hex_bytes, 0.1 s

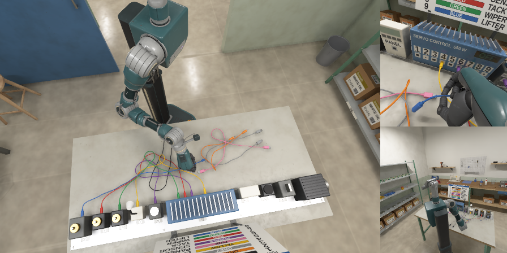R 34 1060 222, 41 91 3, 7 0 -100, 0, tips 18 39 105, 19 52 108, 6 44 70, -10 40 62, -21 39 56. Base. Camera 1142, 1 92 39, 100 -1 0

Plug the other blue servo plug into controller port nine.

7B1745805800800800FFF8008008008008008008018017EA8008017EA7F48037F9800800800
